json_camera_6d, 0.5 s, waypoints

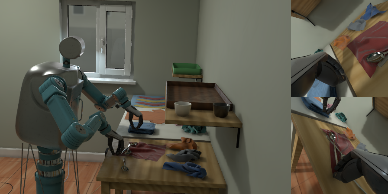R -164 299 1931, -5 98 20, 94 -2 33, 5, tips 15 37 124, 21 57 126, 4 57 125. L -63 186 2187, -4 98 20, -100 -5 5, 5, tips 15 -36 124, 21 -57 125, 4 -56 125. Base. Camera 710, 4 -98 -21
{"right": {"position": [-0.164, 0.299, 1.931], "rotation": [-0.326, -0.209, 0.922, 0.944, -0.020, 0.329], "gripper": 0.005, "thumb": [0.015, 0.037, 0.124], "index": [0.021, 0.057, 0.126], "middle": [0.004, 0.057, 0.125]}, "left": {"position": [-0.063, 0.186, 2.187], "rotation": [-0.059, 0.200, -0.978, -0.997, -0.053, 0.049], "gripper": 0.005, "thumb": [0.015, -0.036, 0.124], "index": [0.021, -0.057, 0.125], "middle": [0.004, -0.056, 0.125]}, "base": [0.000, 0.000, 0.000]}

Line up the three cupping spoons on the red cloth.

{"right": {"position": [-0.173, 0.303, 1.923], "rotation": [-0.368, -0.203, 0.907, 0.928, -0.015, 0.373], "gripper": 0.006, "thumb": [0.014, 0.036, 0.125], "index": [0.021, 0.057, 0.126], "middle": [0.004, 0.057, 0.126]}, "left": {"position": [-0.063, 0.186, 2.187], "rotation": [-0.059, 0.201, -0.978, -0.997, -0.053, 0.049], "gripper": 0.005, "thumb": [0.015, -0.036, 0.124], "index": [0.021, -0.057, 0.125], "middle": [0.004, -0.057, 0.125]}, "base": [0.000, 0.000, 0.000]}
